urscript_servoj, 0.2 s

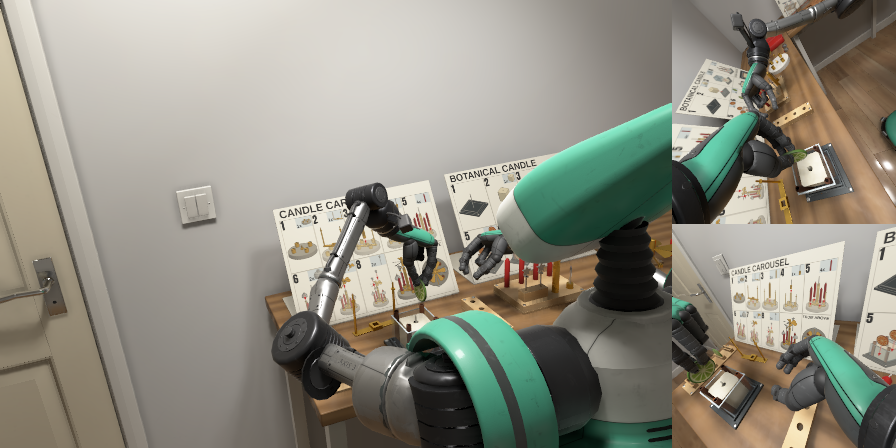R joints 51 40 -26 90 85 -63 28, 597 -131 993, -14 76 -64, 98 18 1, 24, tips 15 27 124, 24 66 126, 7 67 125, -10 40 66, -22 39 60. L joints 81 23 -50 80 87 -87 -31, 548 21 1031, 0 1 -100, -15 99 1, 1, tips 15 -38 125, 24 -53 126, 7 -55 126, -10 -41 61, -22 -40 55. Torso joints 228. Base. Camera -393 475 1561, 89 -27 -35, -32 -94 -9
servoj([0.8864, 0.6987, -0.4577, 1.5731, 1.4837, -1.1023, 0.4853]) # right
rq_move(190) # right
set_thumb([0.015, 0.027, 0.124]) # right
set_index([0.024, 0.066, 0.126]) # right
set_middle([0.007, 0.067, 0.125]) # right
set_ring([-0.010, 0.040, 0.066]) # right
set_little([-0.022, 0.039, 0.060]) # right
servoj([1.4224, 0.4083, -0.8784, 1.4010, 1.5246, -1.5236, -0.5470]) # left
rq_move(253) # left
set_thumb([0.015, -0.038, 0.125]) # left
set_index([0.024, -0.053, 0.126]) # left
set_middle([0.007, -0.055, 0.126]) # left
set_ring([-0.010, -0.041, 0.061]) # left
set_little([-0.022, -0.040, 0.055]) # left
set_torso([0.228])
set_base([0.000, 0.000, 0.0000])

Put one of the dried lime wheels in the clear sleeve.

set_ring([-0.010, 0.041, 0.066]) # right
set_little([-0.021, 0.039, 0.059]) # right
servoj([1.4158, 0.3343, -0.8988, 1.2979, 1.5468, -1.5349, -0.7062]) # left
rq_move(254) # left
set_thumb([0.016, -0.043, 0.123]) # left
set_index([0.023, -0.049, 0.125]) # left
set_middle([0.006, -0.052, 0.126]) # left
set_little([-0.021, -0.040, 0.055]) # left
set_base([0.000, 0.000, -0.0003])
